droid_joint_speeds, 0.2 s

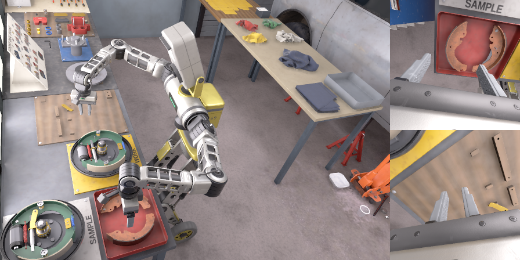R joints 102 42 -101 92 -81 86 -24, 483 -199 107, 0 0 -100, 96 -29 0, 27. L joints 126 72 -112 86 -80 103 9, 421 454 206, 0 0 -100, -7 -100 0, 90. Torso joints 363. Base. Camera 572 998 1165, -38 -62 -68, -91 36 18

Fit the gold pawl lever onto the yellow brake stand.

[-0.16, 0.17, -0.08, -0.53, -0.06, -0.10, -1.73, 0.75, -0.02, 0.01, -0.01, 0.02, -0.01, -0.03, 0.01, 0.18, 0.012, 0.000, 0.000, 0.00]
